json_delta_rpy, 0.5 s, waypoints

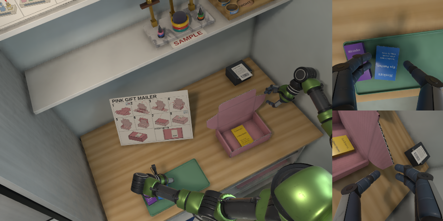R 637 -209 169, 60 31 -74, 77 -45 44, 32, tips 0 -25 145, 12 24 147, -12 24 146. L 520 493 52, 21 -4 -98, -20 -98 -1, 71, tips 0 44 145, 12 -43 147, -12 -44 147. Base. Camera 14 487 1411, 55 -13 -83, -42 -90 -14

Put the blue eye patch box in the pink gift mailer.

{"right": {"position": {"x": 0.5, "y": -0.1, "z": -0.4}, "thumb": {"thumb_x": 0.0, "thumb_y": -0.2, "thumb_z": 0.1}, "index": {"index_x": 0.0, "index_y": 0.1, "index_z": -0.7}, "middle": {"middle_x": 0.0, "middle_y": -0.7, "middle_z": -0.3}}, "left": {"position": {"x": 4.9, "y": -0.3, "z": -28.2}, "rotation": {"roll": -0.4, "pitch": 0.4, "yaw": -0.5}, "grip": 0.53, "thumb": {"thumb_x": 0.0, "thumb_y": -3.5, "thumb_z": 0.0}, "index": {"index_x": 0.0, "index_y": 3.3, "index_z": 0.0}, "middle": {"middle_x": 0.0, "middle_y": 3.6, "middle_z": 0.0}}, "base": {"forward": 0.0, "left": 0.2, "turn_left": 0.0}}
